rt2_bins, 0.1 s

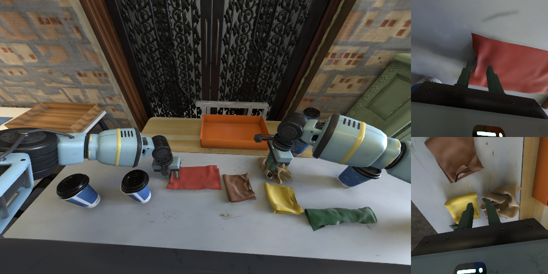R 502 -251 139, 0 0 -100, 100 -1 0, 28. L 489 185 28, 0 -4 -100, 6 -100 4, 33. Base. Head 3 45. Camera 162 4 629, 71 4 -71, 5 -100 0

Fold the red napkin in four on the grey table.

0 128 128 128 128 128 128 191 128 129 130 128 128 128 145 128 128 128 128 128
